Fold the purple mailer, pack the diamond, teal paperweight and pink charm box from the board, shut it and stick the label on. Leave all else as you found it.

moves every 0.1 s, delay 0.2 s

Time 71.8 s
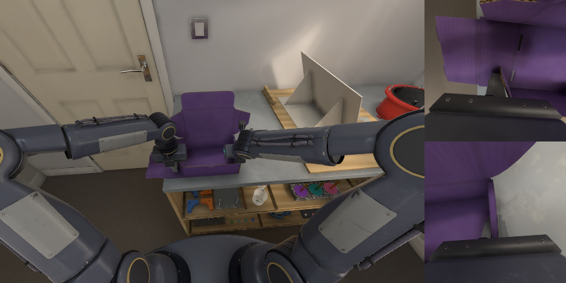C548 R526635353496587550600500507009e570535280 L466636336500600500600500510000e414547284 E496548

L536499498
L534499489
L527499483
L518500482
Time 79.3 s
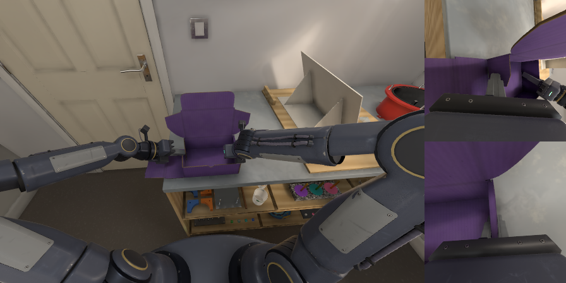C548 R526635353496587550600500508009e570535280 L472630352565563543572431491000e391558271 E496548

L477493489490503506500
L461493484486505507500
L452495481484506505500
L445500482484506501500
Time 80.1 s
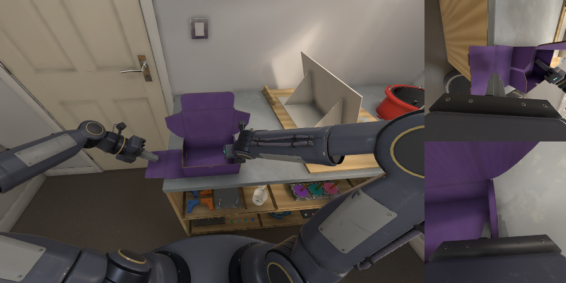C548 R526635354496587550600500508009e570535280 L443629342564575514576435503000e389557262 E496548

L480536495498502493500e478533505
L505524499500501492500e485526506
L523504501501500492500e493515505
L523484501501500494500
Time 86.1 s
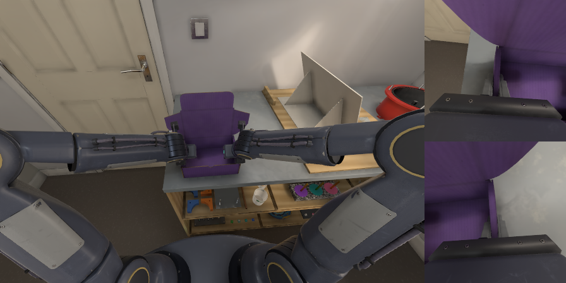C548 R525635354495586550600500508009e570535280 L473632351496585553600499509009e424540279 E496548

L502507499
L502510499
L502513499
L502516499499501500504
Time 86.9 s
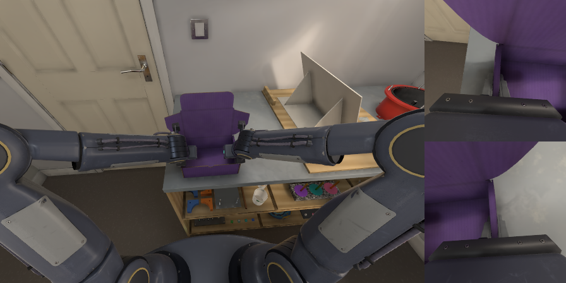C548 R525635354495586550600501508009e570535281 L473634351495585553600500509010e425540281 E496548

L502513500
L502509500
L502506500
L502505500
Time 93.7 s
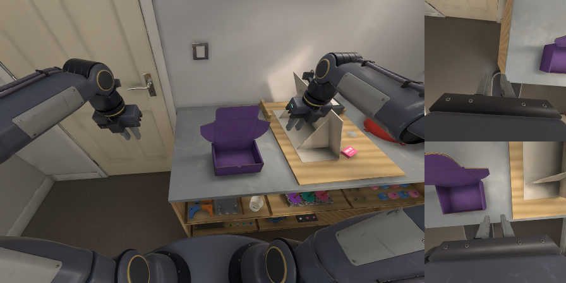C548 R574597354498598517600501508024e580535265 L435597342499599517600500508024e417537256 E496548

R500480499e500478501 L500480499e500478501
R500485499e501478501 L500485499e499478501
R500491499e501486501 L500491499e499486501
hold
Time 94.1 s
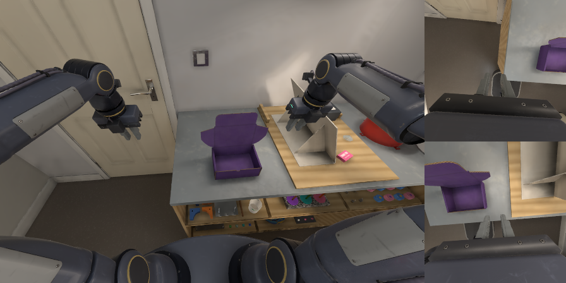C548 R574597354498598517600501508024e580534265 L435597342499599517600500508024e417535256 E496548

hold
hold
hold
hold
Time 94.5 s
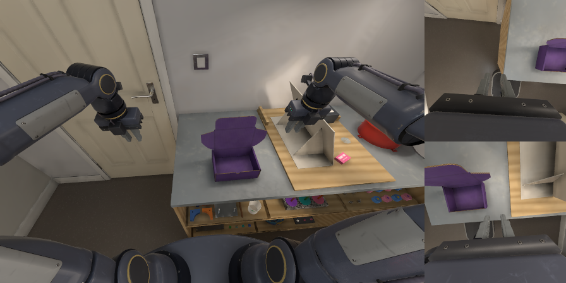C548 R574599354498598517600501508024e580535265 L435599342499599517600500508024e417537256 E496548

B501496500
B504484500
L501499499 B508468501
B511456501
B512452500
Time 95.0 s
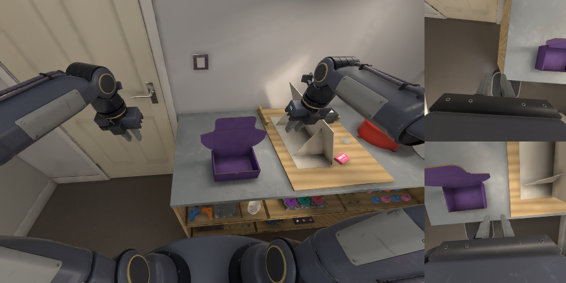C548 R574599354498598517600501508024e582535266 L435599342499599517600500508024e419537257 E496548

R501499499500500500500 B510458500
B507472500
B503489500
B500499500
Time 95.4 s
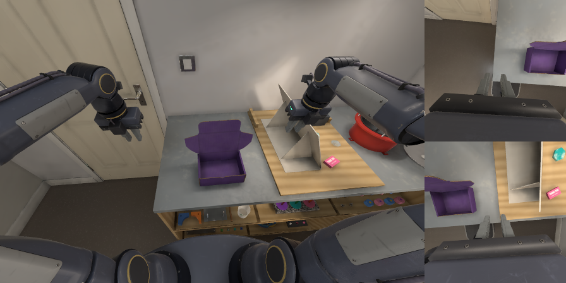C548 R574599354497598517600501508024e579535265 L435599342499599517600500508024e416537256 E496548

B500500501
B500498500
B501496500
B501495500
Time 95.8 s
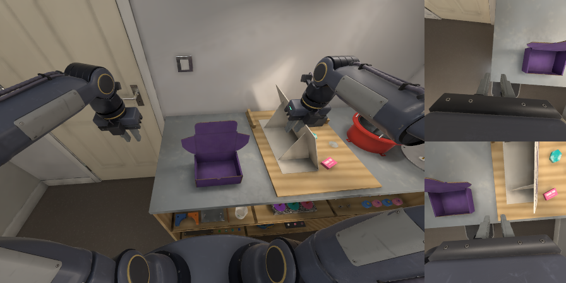C548 R574598354498598517600501508024e581535265 L435599342499599517600500508024e418537256 E496548

B502494500
B501494500
B502493500
B502493500
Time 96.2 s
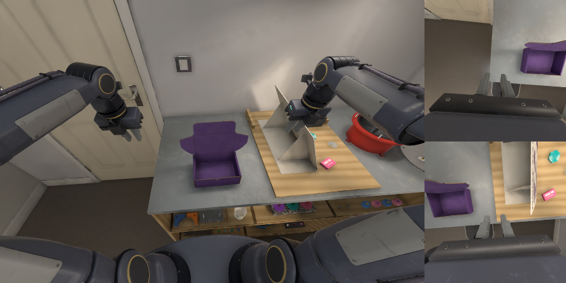C548 R574599354498598517600501508024e580535265 L435599342499599517600500508024e417537256 E496548

B502492500
B502491500
B502490500
B503490500
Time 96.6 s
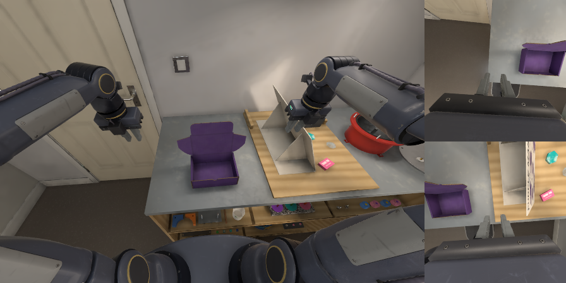C548 R574599354498598517600501508024e581535266 L435599342499599517600500508024e417537256 E496548

B502490500
B503489500
B503489500
B503489501
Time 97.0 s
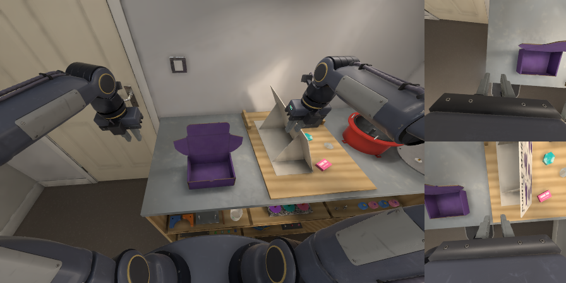C548 R574599354498598517600501508024e581535266 L435599342499599517600500508024e417537256 E496548

B502489501
B502489500
B503489500
R500500499 B503489500
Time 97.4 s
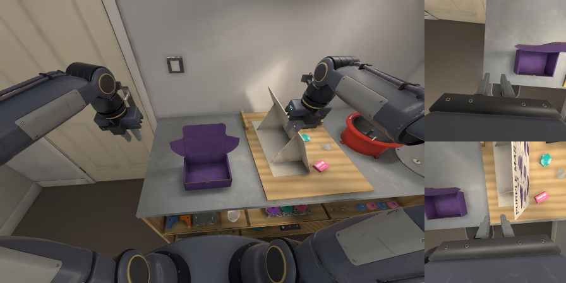C548 R574599354498598517600501508024e580535265 L435599342499599517600500508024e417537256 E496548

B503489500
B502490500
B502490500
B502491500
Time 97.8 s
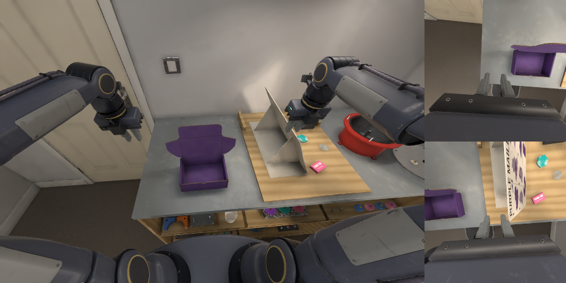C548 R574599354498598517600501508024e581535266 L435599342499599517600500508024e418537256 E496548

B502492500
B502492500
B502492500
B502493500
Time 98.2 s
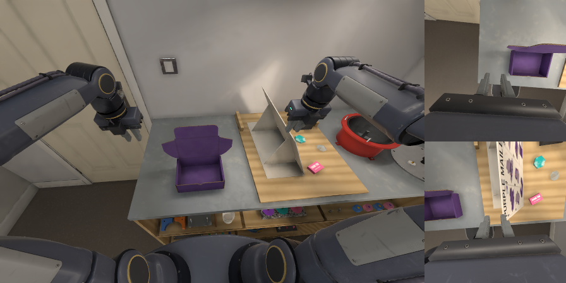C548 R574599354498598517600501508024e580535265 L435599342499599517600500508024e417537256 E496548

B502495500
B501495500
B501496500
B501497500
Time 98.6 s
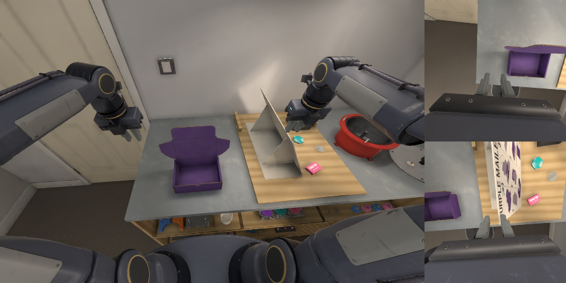C548 R574599354498598517600501508024e580535265 L435599342499599517600500508024e417537256 E496548

hold
hold
hold
hold
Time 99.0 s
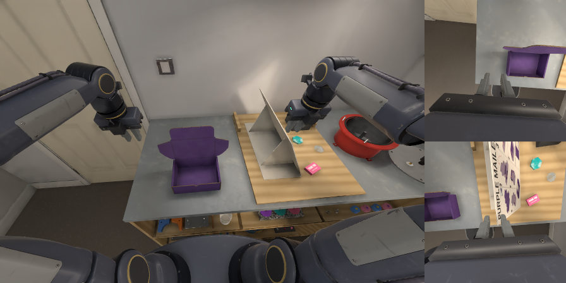C548 R574599354498598517600501508024e580535265 L435599342499599517600500508024e417537256 E496548

hold
hold
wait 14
R511499503501502500540
R524499508503505499540
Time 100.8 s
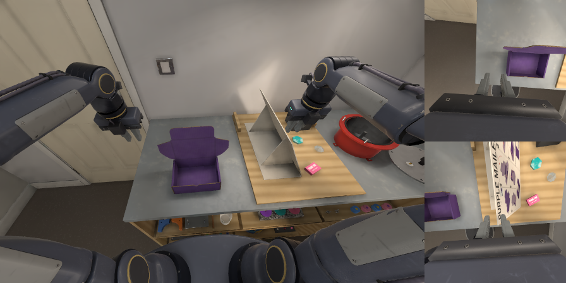C548 R574599354498598517600501508024e580535265 L435599342499599517600500508024e417537256 E496548

R538499514505508499540
R546499517506509499540
R553501520506510499539
R554504521507511498500
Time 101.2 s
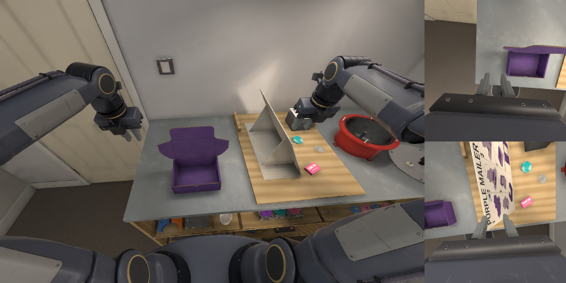C548 R582599357500598521600500502035e581536267 L435599342499599517600500508024e417537256 E496548

R553511520507511498500
R551517518507511498500
R546526517506509499500
R542534515505508499500
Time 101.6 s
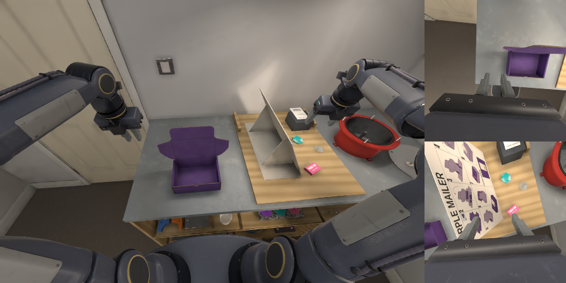C548 R604601366505596529599499487074e583538273 L435599342499599517600500508024e417537256 E496548

R537541513505508499500
R533543512505507498500
R531545511504507498500
R531546511504506499500
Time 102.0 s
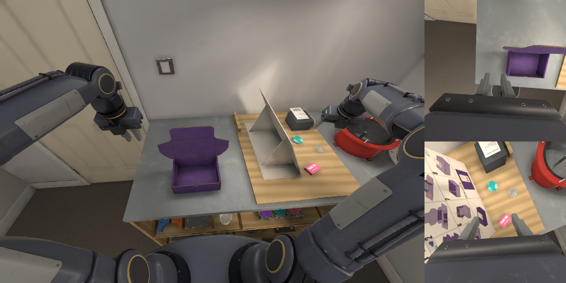C548 R624617373511593536596499474074e587542281 L435599342499599517600500508024e417537256 E496548

R531546512504506499500
R531546511504507499500
R530544511504507499500
R528540510504506499500
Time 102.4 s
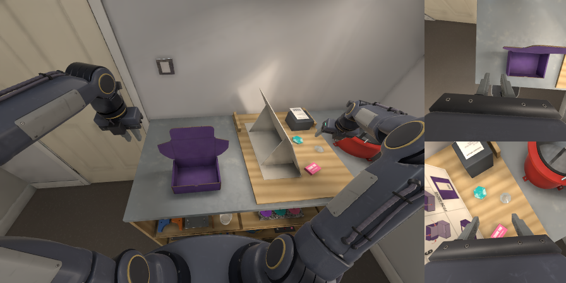C548 R637636379515591539594499465074e593550291 L435599342499599517600500508024e417537256 E496548

R522531508504504499500
R515522505503503499500
R508511502
hold
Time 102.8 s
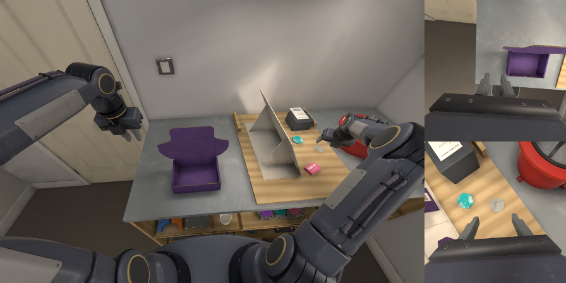C548 R647651382519589542591500458074e599560298 L435599342499599517600500508024e417537256 E496548

hold
hold
hold
hold
R498498499
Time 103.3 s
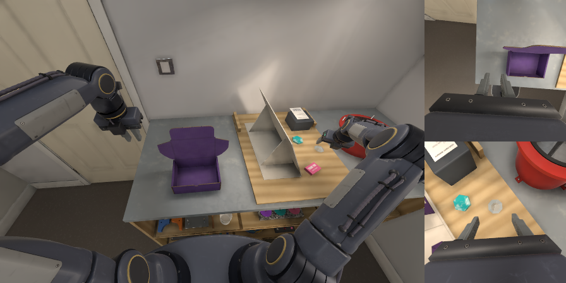C548 R649653383520588542590500457074e601563300 L435599342499599517600500508024e417537256 E496548

hold
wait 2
R502507503
R504517508
R506527512
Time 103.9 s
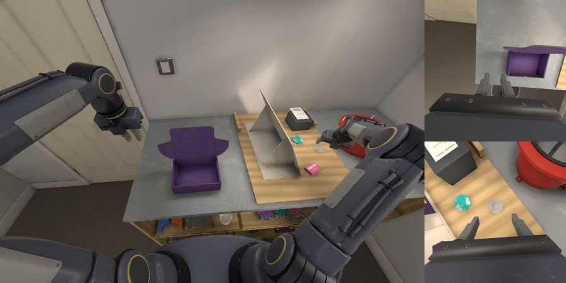C548 R648653383520588542590500457074e601562300 L435599342499599517600500508024e417537256 E496548

R507529514
R507528513
R506524512
R504520510
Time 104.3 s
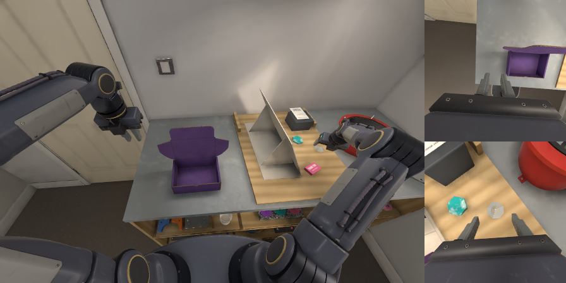C548 R650661387520588542590500457074e603571305 L435599342499599517600500508024e417537256 E496548

R503516508
R502509504
hold
R499498499
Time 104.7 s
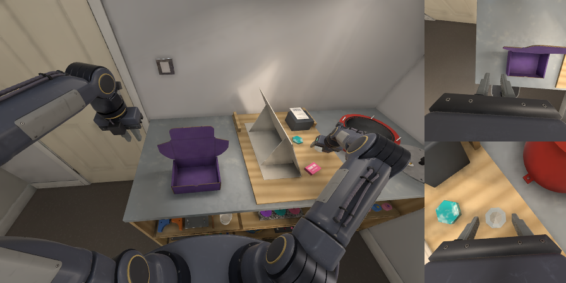C548 R653671392520588542590500457074e605580310 L435599342499599517600500508024e417537256 E496548

hold
R499499499500500500468
hold
hold
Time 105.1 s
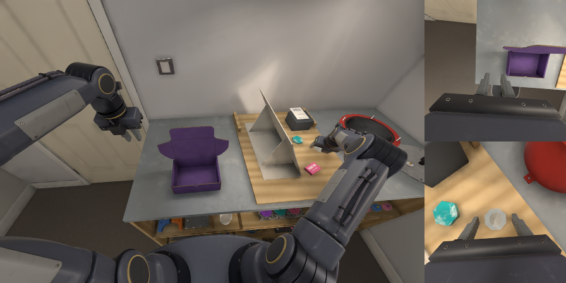C548 R653673393520588542590500457074e605581311 L435599342499599517600500508024e417537256 E496548

hold
hold
hold
R499497499
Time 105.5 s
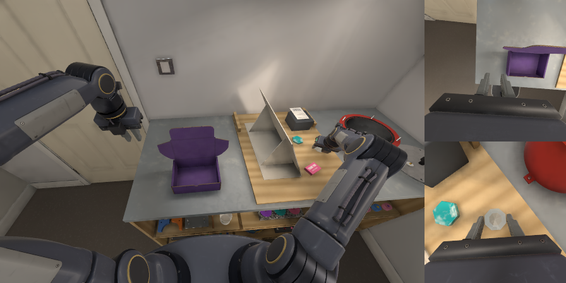C548 R653673393520588542590500457051e605581311 L435599342499599517600500508024e417537256 E496548

R498489497
R497478495
R494464490
R489455484
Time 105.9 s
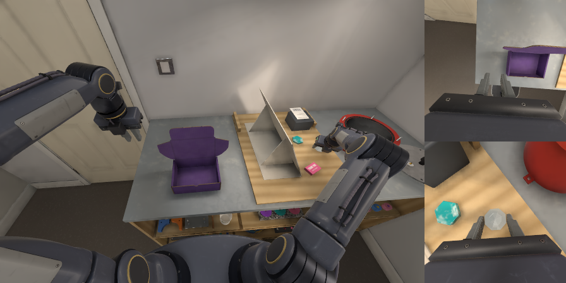C548 R653671392520588542590500457050e605580310 L435599342499599517600500508024e417537256 E496548

R481451479
R472454476500499500500
R465459474500498500500
R461461473500497500500
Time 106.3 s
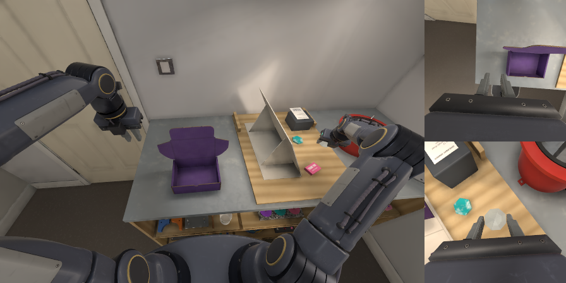C548 R648653386520588543590500457050e601566303 L435599342499599517600500508024e417537256 E496548

R460462473
R459462473499498500500
R459462473499498501500
R460463473500497501500
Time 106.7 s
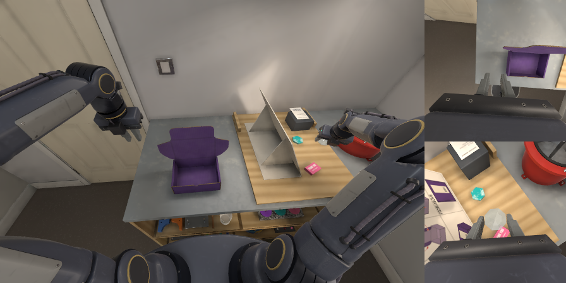C548 R632637375519588544592500460050e592549290 L435599342499599517600500508024e417537256 E496548

R461463473500497500500
R460463473
R460463474499498500500
R460462473500498501500
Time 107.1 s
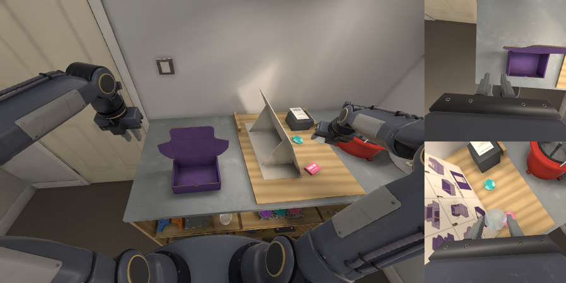C548 R618624366518588544593500463050e583538274 L435599342499599517600500508024e417537256 E496548

R461463473500497501500
R460463473
R457466475499497500500
R455470477
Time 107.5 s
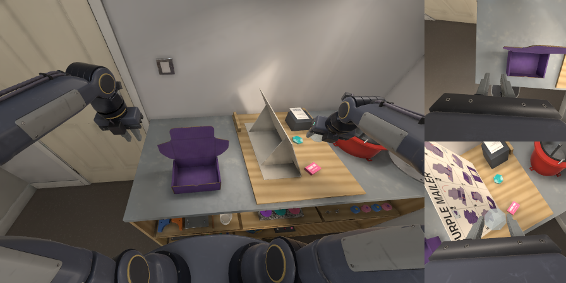C548 R600607354516588545594500466050e579534255 L435599342499599517600500508024e417537256 E496548

R449478480500497500500e496502476
R445487484500497500500
R443500490499497500500
R442510496500497501500
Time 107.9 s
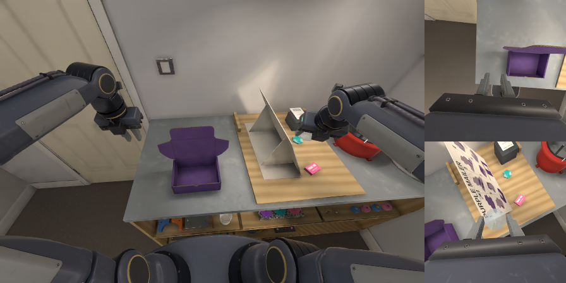C548 R581597345515588545595500470050e578535242 L435599342499599517600500508024e417537257 E496548

R445521502500497501500
R448528506500497501500
R452532509500497500500
R453534510500497500500
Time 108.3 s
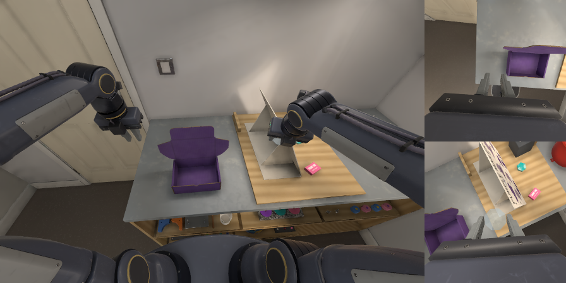C548 R558602344513588545596500473050e579535244 L435599342499599517600500508024e417537257 E496548

R453534510500497501500
R453534509
R454534509500498501500
R454535510500498500500
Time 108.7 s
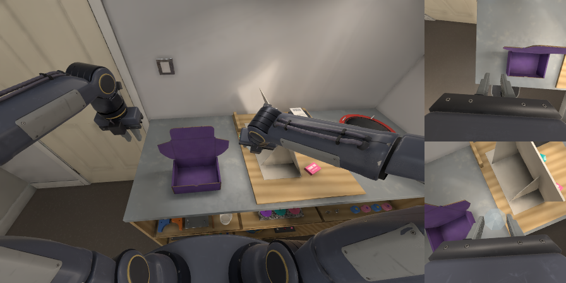C548 R539617348511588545597500477050e579535263 L435599342499599517600500508024e417537256 E496548

R453535510501497500500
R453535510
R454534510501498501500
R454534510500498501500
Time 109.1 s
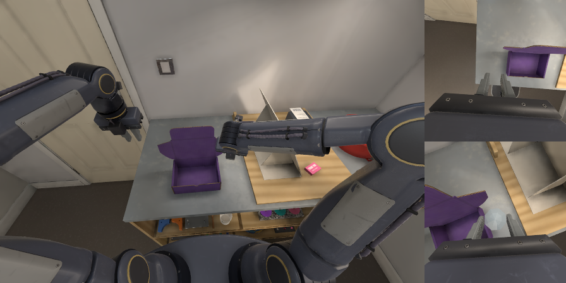C548 R522629352510588546598499479050e572538287 L435599342499599517600500508024e417537256 E496548

R456532509500497500500
R458531509
R466525507500498500500
R477517505e481516518
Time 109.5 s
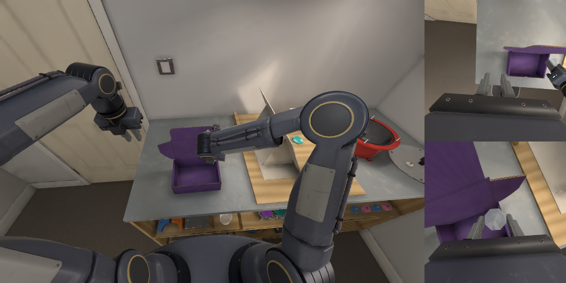C548 R501646357509588546599499483050e557546306 L435599342499599517600500508024e417537256 E496548

R488508502501499501500
hold
hold
hold
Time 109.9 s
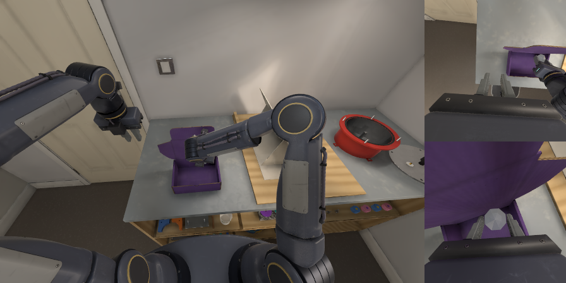C548 R492652359508588547599500484050e548552313 L435599342499599517600500508024e417537256 E496548

hold
hold
R502499499
R503500499
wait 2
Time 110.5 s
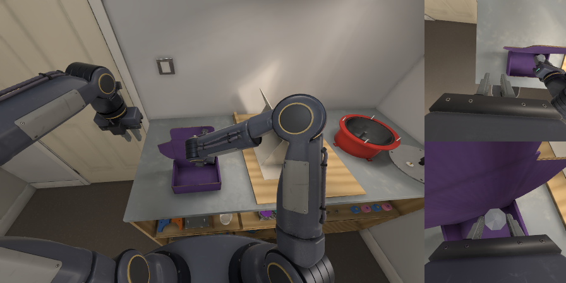C548 R493652359507588547599500484050e548552313 L435599342499599517600500508024e417537256 E496548

hold
R500509499
R500519498500501500500
R500530498
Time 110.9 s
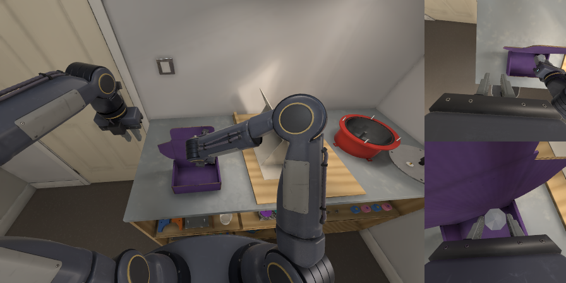C548 R493652359507588547599500484050e548552313 L435599342499599517600500508024e417537256 E496548

R500534499
R500535499
R501533499
R501526499
